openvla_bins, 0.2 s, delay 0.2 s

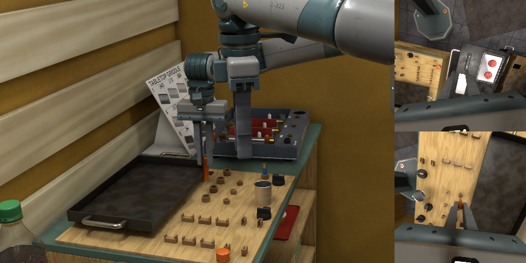R 22 78 1499, 5 95 31, -96 -4 28, 15. L 81 28 962, 6 95 31, 3 31 -95, 28. Base. Camera 1528, -6 -95 -31

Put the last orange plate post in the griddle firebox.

146 110 164 128 128 128 0 128 128 128 128 128 128 55 128 128 128
